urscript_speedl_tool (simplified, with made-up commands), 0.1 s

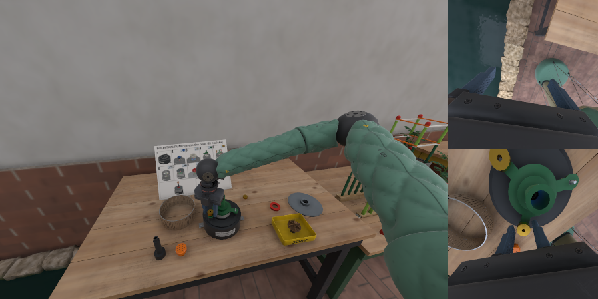R -57 528 483, 0 100 0, 93 0 -36, 36. L -631 301 105, 0 100 0, 98 0 21, 110. Base. Camera 644, 0 44 90, 100 0 0

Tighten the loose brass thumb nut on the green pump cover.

right: speedl(in_tool([0.001, 0.003, -0.004, 0.00, 0.01, -2.11]), a=5)
right: rq_move(172)
left: speedl(in_tool([0.000, 0.000, 0.000, 0.00, 0.00, 0.00]), a=5)
left: rq_move(0)
set_base([0.000, 0.000, 0.00])
